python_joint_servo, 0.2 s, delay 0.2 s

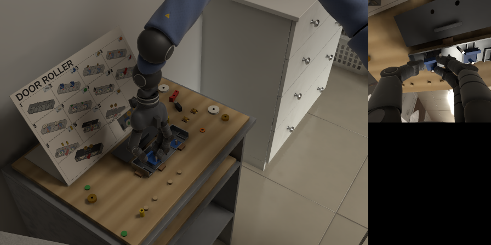R joints -1 119 -31 115 -42 18 -64, 496 -698 56, 10 11 -99, -99 2 -10, 23, tips 0 -23 176, 15 23 178, -15 22 178. Torso joints 625. Base. Camera 956 55 1023, -44 -57 -69, -79 61 0
arm.servo_j([-0.015, 2.085, -0.537, 2.014, -0.728, 0.306, -1.121])
arm.gripper.move(0.023)
arm.move_thumb(0.000, -0.023, 0.176)
arm.move_index(0.015, 0.023, 0.178)
arm.move_middle(-0.015, 0.022, 0.178)
torso.move(0.625)
base.move(0.000, 0.000, 0.000)

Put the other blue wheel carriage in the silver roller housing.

arm.servo_j([-0.022, 2.074, -0.538, 2.009, -0.726, 0.296, -1.118])
arm.gripper.move(0.008)
arm.move_thumb(0.000, -0.019, 0.175)
arm.move_index(0.015, 0.017, 0.176)
arm.move_middle(-0.015, 0.021, 0.177)
